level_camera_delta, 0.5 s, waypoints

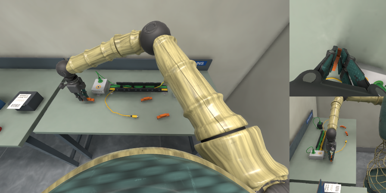R -407 612 511, -1 100 1, 1 -1 100, 13. Base. Head -8 50. Camera 667, 0 76 65, 100 0 0

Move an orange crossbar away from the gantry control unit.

R509512418499500500487 B500500500 E500500
